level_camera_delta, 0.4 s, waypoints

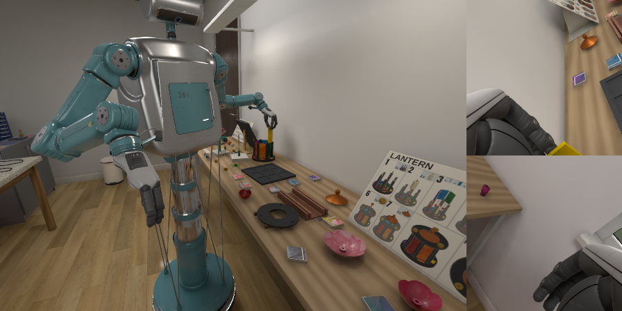R -183 257 400, 0 100 0, 60 0 -80, 30, tips 15 25 124, 21 69 125, 4 70 126. L 241 271 1410, 6 100 -6, -75 9 66, 0, tips 15 -38 124, 21 -51 125, 4 -53 125. Base. Camera 499, -1 31 95, 100 3 0

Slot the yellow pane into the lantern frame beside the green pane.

R500500500500500500501t500500500i500500500m500500500 L500557500t502486494i500510496m500503498
